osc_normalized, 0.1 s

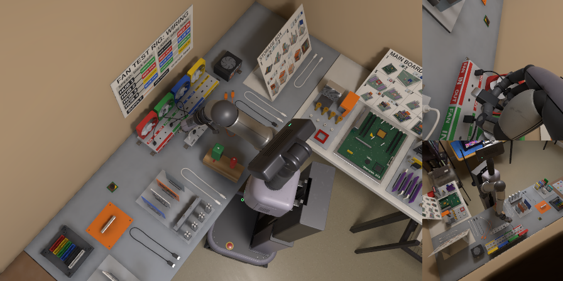R 456 -220 951, 24 -20 -95, 73 68 4, 3, tips 16 30 90, 15 54 92, 5 38 52, -8 36 47. Base. Camera 221 376 2443, 7 -36 -93, -95 -30 5

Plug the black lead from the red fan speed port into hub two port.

[-0.019, -0.099, -0.024, -0.089, -0.127, 0.082, 1.00, 0.000, 0.000, 0.000, 0.000, 0.000, 0.000, 0.000, 0.000, 0.000, 0.000, 0.000, 0.000, 0.000, 0.000, 0.000]
